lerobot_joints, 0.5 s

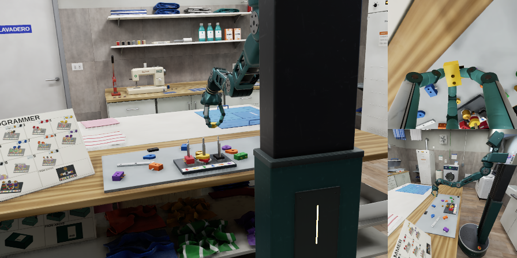R joints -1 49 52 13 -63 160, 692 32 112, 1 0 -100, -95 -32 -1, 31, tips 0 -24 152, 21 12 152, -20 12 151. Torso joints 731. Base. Camera -853 415 473, 96 -18 -23, -20 -98 -5
{"j1.pos": -1.0, "j2.pos": 48.8, "j3.pos": 52.2, "j4.pos": 12.7, "j5.pos": -62.6, "j6.pos": 160.1, "grip.pos": 21, "thumb_x.pos": 0.0, "thumb_y.pos": -23.6, "thumb_z.pos": 151.6, "index_x.pos": 21.0, "index_y.pos": 12.2, "index_z.pos": 151.7, "middle_x.pos": -19.9, "middle_y.pos": 11.5, "middle_z.pos": 151.1, "t1.pos": 731.0, "forward.pos": 0.0, "left.pos": 0.0, "turn_left.pos": 0.0}

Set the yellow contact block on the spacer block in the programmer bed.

{"j1.pos": -0.9, "j2.pos": 48.6, "j3.pos": 51.3, "j4.pos": 12.9, "j5.pos": -61.6, "j6.pos": 159.7, "grip.pos": 11, "thumb_x.pos": 0.0, "thumb_y.pos": -13.6, "thumb_z.pos": 147.5, "index_x.pos": 7.1, "index_y.pos": 3.2, "index_z.pos": 144.7, "middle_x.pos": -8.9, "middle_y.pos": 5.5, "middle_z.pos": 146.0, "t1.pos": 787.4, "forward.pos": 0.0, "left.pos": 0.0, "turn_left.pos": 0.0}
